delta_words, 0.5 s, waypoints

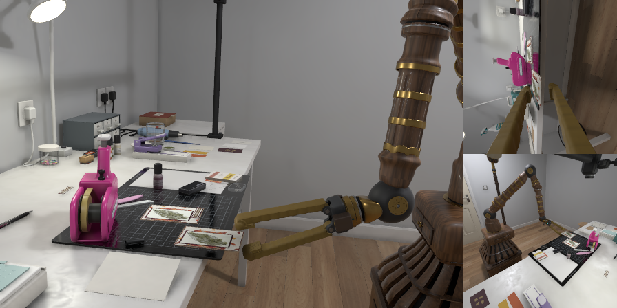R 54 396 915, -95 30 -1, 30 95 11, 53. Camera 1160, 1 22 97, 100 -5 0

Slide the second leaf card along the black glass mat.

R right 6 down 13 cw 7 tipright 18 open 67
